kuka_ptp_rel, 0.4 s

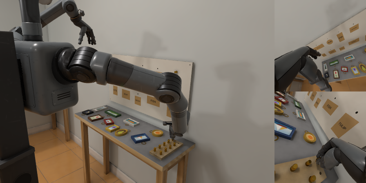R joints 44 70 -91 70 9 13 73, 605 -390 48, 10 5 -99, 88 46 11, 1, tips 16 39 123, 24 56 125, 6 56 124, -13 41 57. L joints 85 77 -39 103 -96 98 -136, 504 169 584, 0 0 -100, -100 0 0, 96, tips 17 13 122, 29 -106 123, 6 -107 125, -18 -107 121. Torso joints 688. Base. Camera -380 -667 596, 85 46 -26, 48 -88 2

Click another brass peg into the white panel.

R: PTP_REL {A1 -5.66, A2 7.47, A3 9.16, A4 12.14, A5 -1.56, A6 -5.69, A7 -3.24}
R: GRIP(0.0)
R: SET_thumb({thumb_x 0.9, thumb_y 3.2, thumb_z -2.1})
R: SET_index({index_x 0.0, index_y -2.2, index_z -2.0})
R: SET_middle({middle_x 0.0, middle_y -2.0, middle_z -2.0})
R: SET_ring({ring_x -0.2, ring_y 1.2, ring_z -1.0})
L: PTP_REL {A1 0.10, A2 -0.09, A3 -0.02, A4 0.00, A5 -0.03, A6 0.09, A7 0.07}
